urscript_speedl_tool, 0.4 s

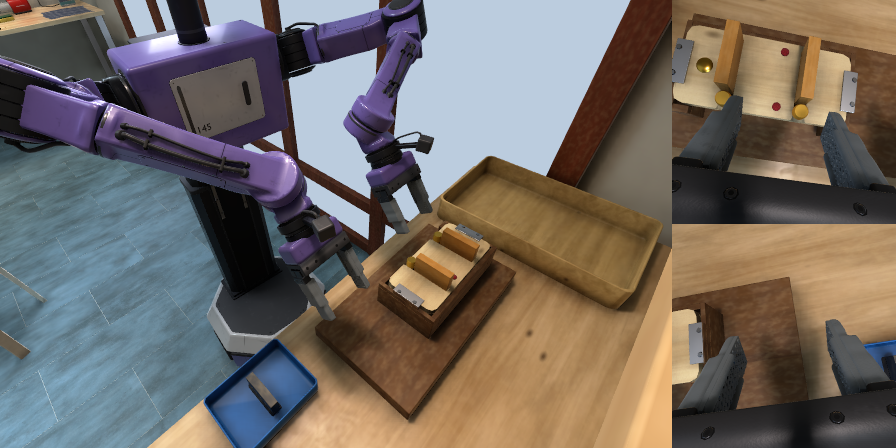R -3 472 317, 45 77 -44, -70 0 -72, 71. L 138 477 503, 42 80 -42, -70 -1 -72, 70. Camera 1505, -2 70 72, 100 3 0

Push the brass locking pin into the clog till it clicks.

speedl(in_tool([0.000, 0.000, 0.000, 0.00, 0.00, 0.00]), a=5) # right
rq_move(63) # right
speedl(in_tool([0.010, -0.019, -0.030, 0.00, 0.00, 0.00]), a=5) # left
rq_move(66) # left
